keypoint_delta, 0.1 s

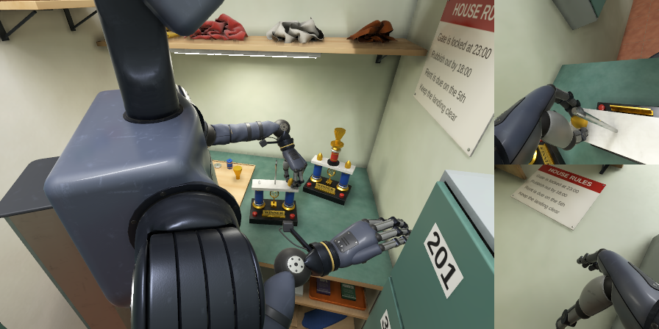R 293 464 379, 81 54 22, 52 -84 14, 96, tips 15 -12 123, 21 106 124, 4 106 125, -13 107 122, -28 104 102. L 172 635 824, -1 100 0, -55 -1 84, 24, tips 16 -27 124, 24 -66 125, 6 -67 125, -10 -42 56, -22 -42 51. Base. Camera 1602, -1 55 83, 100 1 0

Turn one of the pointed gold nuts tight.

R500500499t500500500i500500500m500500500r500500500l500500500 L500500499491500484511500517t500500500i500500500m500500500r500500500l501501501 B500500500
